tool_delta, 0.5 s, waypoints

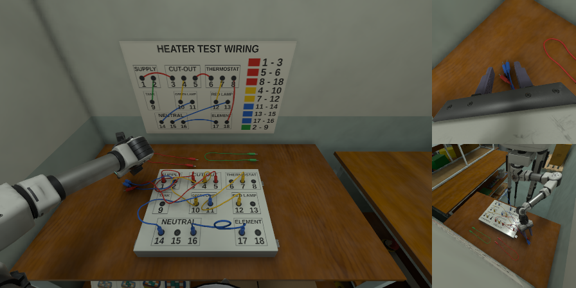R -345 499 464, -57 74 37, 55 0 84, 44. Base. Head 0 39. Camera 613, 0 63 78, 100 0 0

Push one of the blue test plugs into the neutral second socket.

R468500532506510494500
